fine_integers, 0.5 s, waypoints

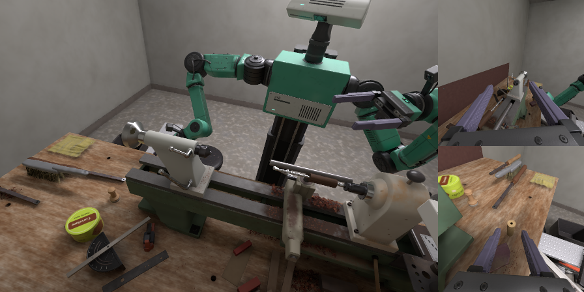R 410 -471 61, 43 -66 -62, -84 -55 0, 45. L 391 105 446, 52 -85 -7, -84 -52 17, 80. Camera 882 -10 660, -72 -28 -64, -41 91 7
41047,-47145,6089,22071,-11909,10658,4546,39077,10471,44604,16987,-7714,14360,8000

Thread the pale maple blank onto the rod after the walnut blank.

43260,-50586,2782,22060,-11908,10622,2846,39092,10445,44599,16980,-7717,14367,8000
